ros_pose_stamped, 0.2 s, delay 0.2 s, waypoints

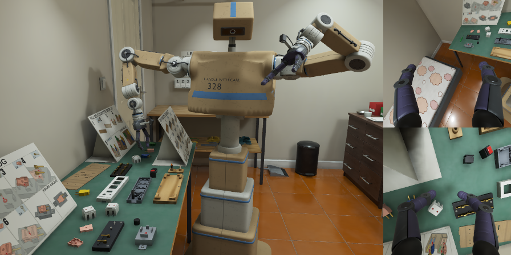R 113 -446 113, 6 23 -97, 100 -7 5, 44, tips 0 -31 146, 0 30 147. L 439 238 523, 71 -42 -57, -67 -66 -35, 126, tips 0 75 146, 0 -74 147. Base. Camera 1472 264 587, -92 -30 -24, -31 95 0
right_pose: {position: {x: 0.1128, y: -0.4456, z: 0.1132}, orientation: {x: -0.723, y: -0.680, z: -0.102, w: 0.062}}
right_gripper: {position: 0.0437}
right_thumb: {thumb_x: 0.0000, thumb_y: -0.0308, thumb_z: 0.1461}
right_index: {index_x: 0.0000, index_y: 0.0295, index_z: 0.1466}
left_pose: {position: {x: 0.4394, y: 0.2376, z: 0.5226}, orientation: {x: 0.782, y: -0.413, z: 0.465, w: 0.024}}
left_gripper: {position: 0.1261}
left_thumb: {thumb_x: 0.0000, thumb_y: 0.0746, thumb_z: 0.1460}
left_index: {index_x: 0.0000, index_y: -0.0741, index_z: 0.1465}
base: {forward: 0.0000, left: 0.0000, turn_left: 0.000}

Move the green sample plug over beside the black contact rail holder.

right_pose: {position: {x: 0.0270, y: -0.4964, z: 0.0873}, orientation: {x: -0.714, y: -0.696, z: -0.067, w: 0.035}}
right_gripper: {position: 0.0435}
right_thumb: {thumb_x: 0.0000, thumb_y: -0.0309, thumb_z: 0.1459}
right_index: {index_x: 0.0000, index_y: 0.0301, index_z: 0.1460}
left_pose: {position: {x: 0.4398, y: 0.2385, z: 0.5223}, orientation: {x: 0.782, y: -0.413, z: 0.466, w: 0.024}}
base: {forward: 0.0004, left: 0.0000, turn_left: 0.001}
